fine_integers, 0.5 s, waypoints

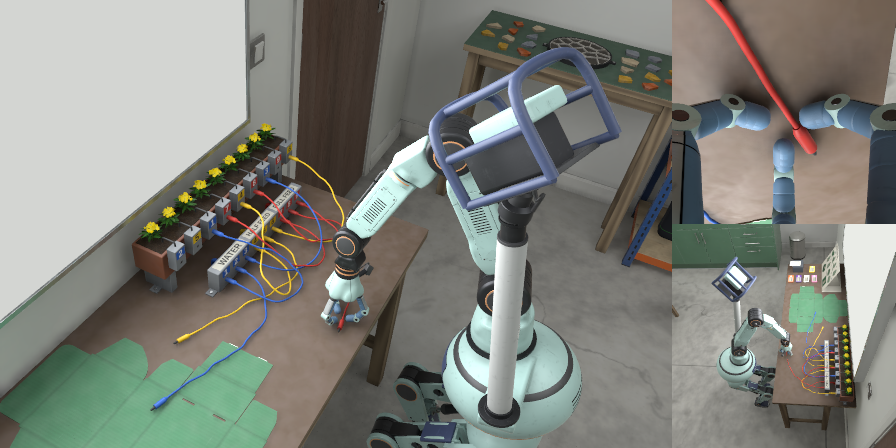R 313 103 1, -3 13 -99, -69 72 12, 26, tips 0 -20 132, 19 11 133, -18 10 132. Base. Camera -55 1090 1228, 29 -70 -65, -89 -44 8
31268,10290,144,-11568,28930,2084,2622,0,-2036,13219,1883,1111,13294,-1835,1044,13227,0,0,0

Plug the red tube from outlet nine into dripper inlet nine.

31099,10399,96,-11569,28937,2117,1275,0,-1381,13292,1084,638,13312,-1112,629,13294,8,0,1
